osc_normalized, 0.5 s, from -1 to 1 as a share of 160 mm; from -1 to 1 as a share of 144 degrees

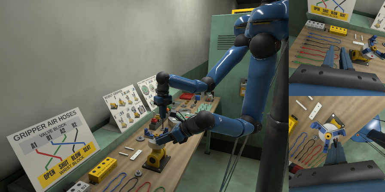R 533 150 1103, 0 0 -100, -74 -67 0, 4. L 493 419 1099, 81 -14 -57, -17 -98 0, 20. Base. Camera 347 1181 1542, 26 -92 -29, -96 -27 -3

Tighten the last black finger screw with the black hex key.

[-0.015, -0.066, 0.024, 0.000, 0.001, 0.230, 1.00, 0.000, 0.000, 0.000, 0.000, 0.000, 0.000, 0.58, 0.000, 0.000, 0.000]
